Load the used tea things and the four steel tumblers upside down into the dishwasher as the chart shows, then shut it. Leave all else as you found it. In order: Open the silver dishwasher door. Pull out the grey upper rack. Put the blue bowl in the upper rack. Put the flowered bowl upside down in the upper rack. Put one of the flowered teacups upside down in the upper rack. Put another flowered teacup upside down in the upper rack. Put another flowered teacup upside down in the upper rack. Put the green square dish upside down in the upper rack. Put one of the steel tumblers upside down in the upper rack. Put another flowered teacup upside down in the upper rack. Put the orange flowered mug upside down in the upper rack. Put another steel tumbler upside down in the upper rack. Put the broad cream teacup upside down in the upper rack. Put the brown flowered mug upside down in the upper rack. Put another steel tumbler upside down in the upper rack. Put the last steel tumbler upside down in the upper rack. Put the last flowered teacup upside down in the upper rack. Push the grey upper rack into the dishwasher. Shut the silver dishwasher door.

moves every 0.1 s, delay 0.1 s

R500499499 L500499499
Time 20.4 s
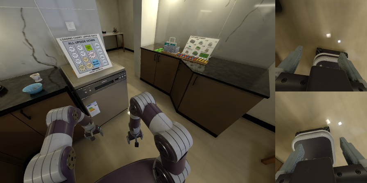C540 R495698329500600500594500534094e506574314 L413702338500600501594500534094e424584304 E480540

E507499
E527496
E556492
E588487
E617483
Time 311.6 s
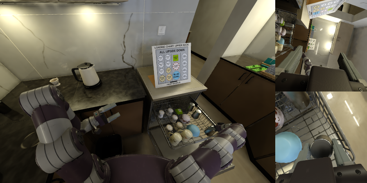C543 R675710347502590543600500494056e619627293 L469623337584494554491400502094e424560299 E500543

R500504499
R499498499
hold
hold
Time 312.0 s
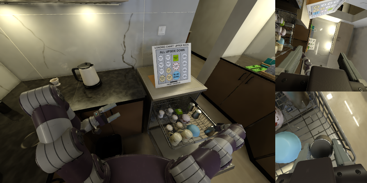C543 R675711347503590543600500494056e619629293 L469624337584494554491400502094e424560299 E500543

hold
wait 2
R500499499500500500512
hold
hold
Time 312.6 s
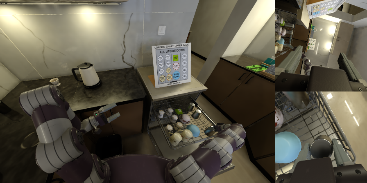C543 R675711347502590542600500495066e618629293 L469624337584494554491400502094e424560299 E500543

hold
R499497499
R499491497
R499485494
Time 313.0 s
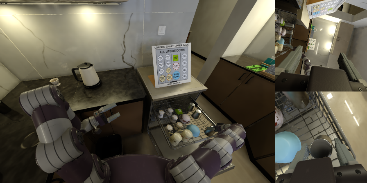C543 R675711347502590542600500494068e618629293 L469624337584494554491400502094e424560299 E500543

R499477491
R498472489
R498470489
R498472490
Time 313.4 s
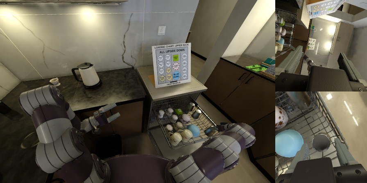C543 R675703344503590543600500494068e620616292 L469624337584494554491400502094e424560299 E500543

R499481493
R499492497
hold
hold
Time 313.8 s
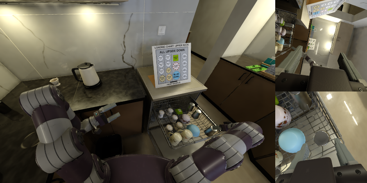C543 R675696341502590543600500494068e620608291 L469624337584494554491400502094e424560299 E500543

R486483504500498502500 L501497498503502504500
R472468510501497505500 L504495497506503507500
R457463517502494507500 L504493497508504509500
R447469520503492509500 L504492497509505510500
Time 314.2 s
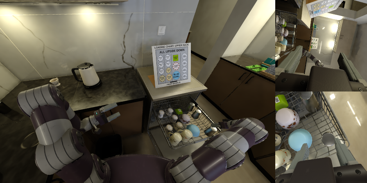C543 R667688344497590543600504497068e618601292 L470622337586497551498400497094e425558298 E500543

R442470521503492510500 L505492498509505510500
R440469519503492510500 L505493498509505510500
R440468518504491509500 L504493498509504510500
R440468517504491509500 L503493498509504510500
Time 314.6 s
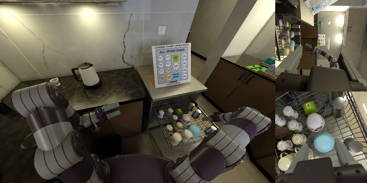C543 R643676352481587546598517509068e610586296 L472619336589504545512402484094e430553294 E500543

R440468515504491509500 L503493498509505510500
R439466513505490509500 L502493499509505510500
R440466510505490509500 L502492499509504510500
R439465509505490509500 L502492499510504510500
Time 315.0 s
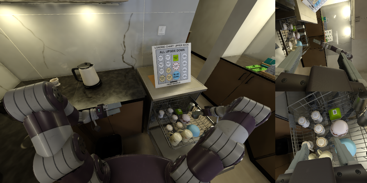C543 R619663359466581548594526523068e600573298 L474617336591511540525408470094e434549289 E500543

R439465506505491509500 L502493499510505509500
R439465504505490508500 L501493501509505509500
R440464501505490508500 L500493502509504510500
R441464499505490508500 L500493501510504510500
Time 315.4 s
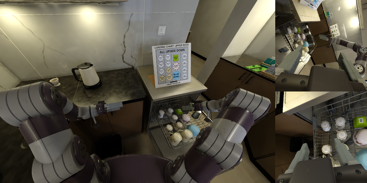C543 R594649361451573547587534536068e588562297 L475614337591519536535417456094e438545285 E500543

R440463496506490509500 L501492501510505510500
R441463493506489508500 L500492502509505509500
R442462490506489508500 L500492503510505509500
R443462488506489508500 L499492503510505509500
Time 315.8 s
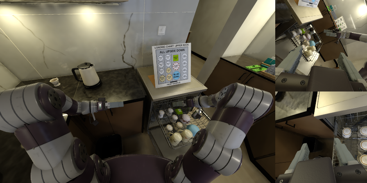C543 R569635360438564545577539551068e576553293 L475611338590527533542430442094e442543280 E500543

R443461484506488508500 L500492503510505510500
R445461481507488508500 L499492504510504510500
R446461478507488508500 L499492504509504509500
R449462476507488508500 L499492504509505509500
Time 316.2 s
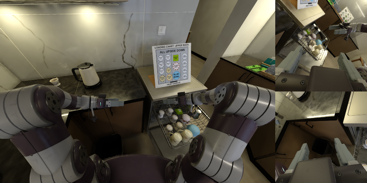C543 R549621354426555540565541564068e565546285 L475608340588535531546444431094e445541277 E500543

R453463475507488507500 L499493505509505509500
R461467476506489506500 L499493504508504507500
R476479484504492504500 L500495502505502504500
hold
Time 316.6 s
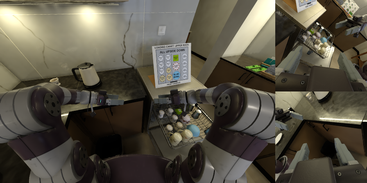C543 R529606344416544532549539577068e556541275 L475605342586542530547460421094e446540275 E500543

R499498499
hold
hold
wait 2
R500500499
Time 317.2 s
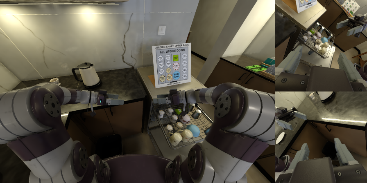C543 R528605343415542530547539579068e555541274 L475605342586542530547461421094e447540274 E500543

hold
hold
hold
B500500502
B500501507
